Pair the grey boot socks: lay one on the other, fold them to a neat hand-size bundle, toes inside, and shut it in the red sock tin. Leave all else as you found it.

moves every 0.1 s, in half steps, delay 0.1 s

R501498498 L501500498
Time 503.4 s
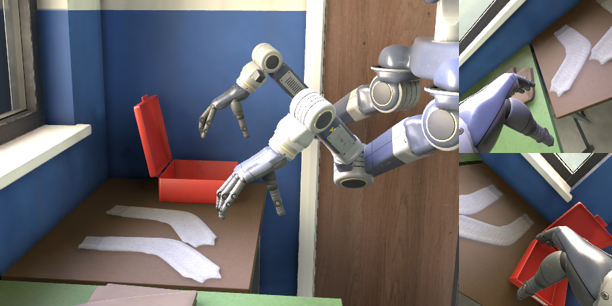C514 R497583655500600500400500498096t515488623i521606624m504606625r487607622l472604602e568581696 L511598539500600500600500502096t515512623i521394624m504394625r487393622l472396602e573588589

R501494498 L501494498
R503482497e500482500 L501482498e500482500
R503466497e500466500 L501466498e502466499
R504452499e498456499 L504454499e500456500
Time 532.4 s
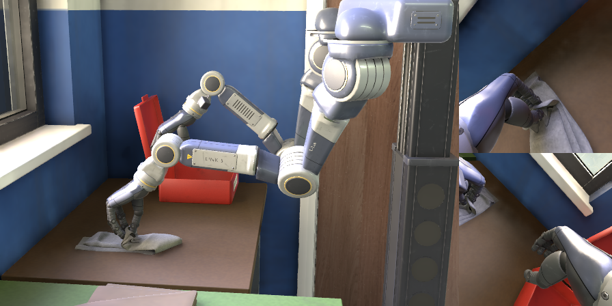C514 R460600650500600500400500491040t515519624i521574625m504575625r487575621l473577609e544600654 L438630591501600500599499484000t514465625i521450626m503451626r487453622l472451609e540589577

hold
L502498499
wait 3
L501498497
R503498497
hold
L499498498
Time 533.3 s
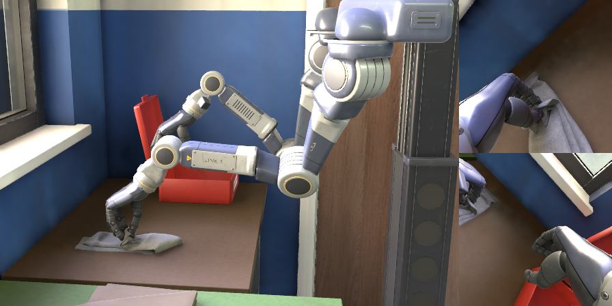C514 R461600650500600500400500491040t515519624i521574625m504575625r487575621l473577609e544600654 L438631591500600500599500484000t514465625i521450626m503451626r487453622l472451609e540589577

R501498497
hold
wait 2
L499500498t502487496i499504498m501502498r500496500l499496501
L496500499t501500499i500490501m501491499r499485501l498486501
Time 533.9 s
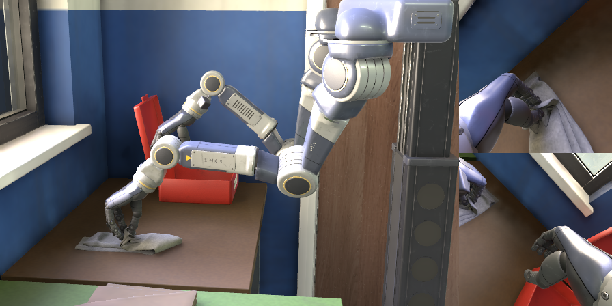C514 R461600650500600500400500491040t515519624i521574625m504575625r487575621l473577609e544600653 L437630591500600500599500484000t514465625i521450626m503451627r487453622l472451609e539589577

L492498501t501513499i500480500m501481500r500475500l499474500
L488498502t501518500i500478499m501478499r500481500l500480500
L484498501i500484499m500485499r501492499l501489499
L477494501t500507500m500491499r501494499l502494499
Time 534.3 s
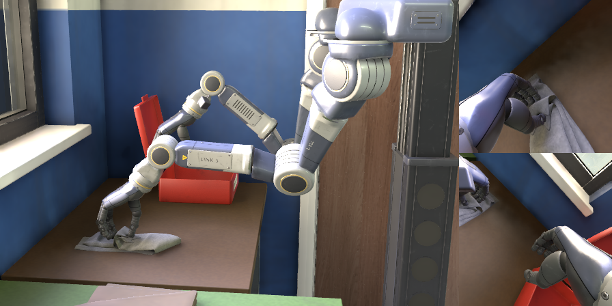C514 R460600650500600500400500491040t515519624i521574625m504575625r487575621l473577609e544600653 L435631591500600500599500484034t515478624i521429625m504430626r487429622l471427610e537588578

L472492503t500502500
L472484503m500498500r500496500
L478472503
L496462499501502502500
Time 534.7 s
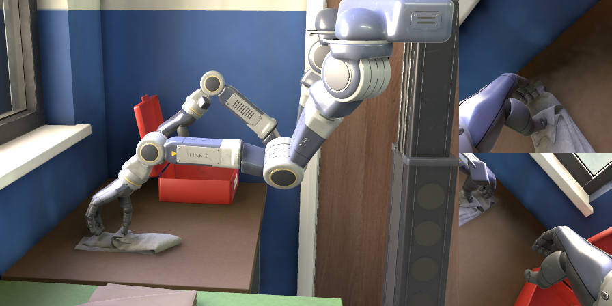C514 R460600650500600500400500491040t515519624i521574625m504575625r487575621l473577609e544600653 L428628592501600500599499484043t515482624i521424625m504424625r488425621l473423609e532584579

L517460494501502504500
L545466489502506506500
L569474485502512506500e559534488
L588486481503516508500e579548471
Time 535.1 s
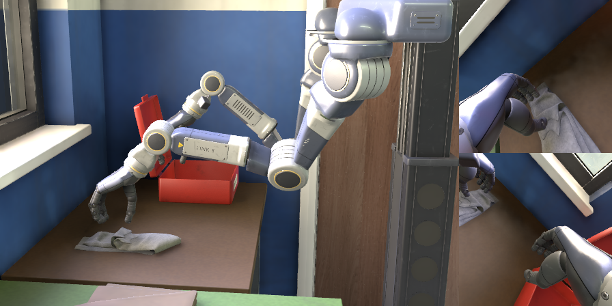C514 R460600650500600500400500491040t515519624i521574625m504575625r487575621l473577609e544600653 L434620591497600501598503481043t515482624i521424625m504424625r488424622l473423609e535585579

L600498477503516509500e589558445
L598506477503516509500e588558422
L588512479503516509500e576548407
L566520484502512506500
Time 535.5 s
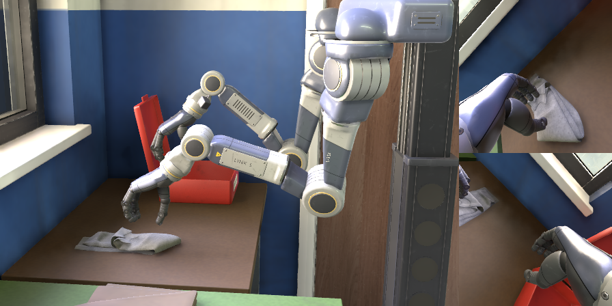C514 R461600650500600500400500491040t515519624i521574625m504575625r487575621l473577609e544600654 L454620587489599504594511469043t515482624i521424625m504424625r488424622l473423609e553597568

L545524489501508504500
L523524494
L509518497
R502500499 L502510499
